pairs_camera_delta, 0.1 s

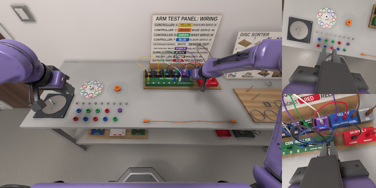R 329 -100 726, 1 8 100, 100 0 -1, 11. L -291 -14 459, 0 28 96, 100 1 0, 21. Head 0 52. Camera 595, 0 -62 -78

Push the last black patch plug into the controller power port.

R: position x=-1 y=-4 z=+14 rotation rx=+0.3 ry=+0.0 rz=+0.2 grip=-11 | L: position x=+0 y=+0 z=+0
